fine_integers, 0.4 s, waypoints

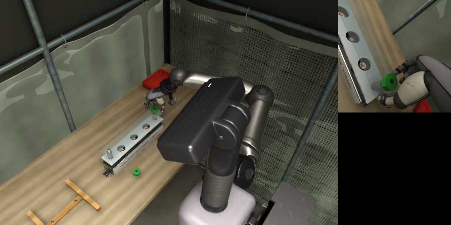R 492 -290 129, -1 -1 -100, 93 38 -1, 28, tips 13 12 104, 12 67 105, 5 37 61, -8 34 54. Base. Camera -95 355 977, 44 -55 -71, -79 -62 -1
49223,-28963,12864,-17503,-26043,213,2752,1257,1185,10414,1233,6696,10517,490,3697,6129,-844,3419,5427,0,0,0

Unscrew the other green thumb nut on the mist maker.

49396,-28856,12965,-27762,-14607,-27,2774,1265,1170,10415,1229,6638,10512,482,3709,6192,-846,3394,5556,-19,-5,0
